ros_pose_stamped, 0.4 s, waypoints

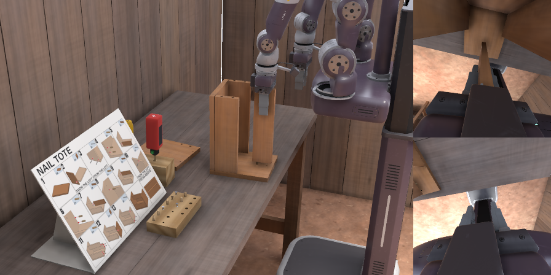R 213 -40 975, 1 0 -100, 1 -100 0, 39. L 263 247 976, 0 0 -100, 7 -100 0, 20. Base. Camera -192 1885 1663, 34 -84 -42, -93 -37 0
right_pose: {position: {x: 0.2132, y: -0.0398, z: 0.9748}, orientation: {x: -1.000, y: -0.003, z: -0.004, w: 0.001}}
right_gripper: {position: 0.0390}
left_pose: {position: {x: 0.2633, y: 0.2468, z: 0.9764}, orientation: {x: -0.999, y: -0.033, z: 0.002, w: 0.000}}
left_gripper: {position: 0.0200}
base: {forward: 0.0000, left: 0.0000, turn_left: 0.000}

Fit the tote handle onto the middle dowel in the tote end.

right_pose: {position: {x: 0.2130, y: -0.0399, z: 0.9748}, orientation: {x: -1.000, y: -0.003, z: -0.003, w: 0.001}}
left_pose: {position: {x: 0.2627, y: 0.2465, z: 0.9642}, orientation: {x: -0.999, y: -0.033, z: 0.002, w: 0.000}}
left_gripper: {position: 0.0000}
base: {forward: 0.0000, left: 0.0002, turn_left: 0.000}
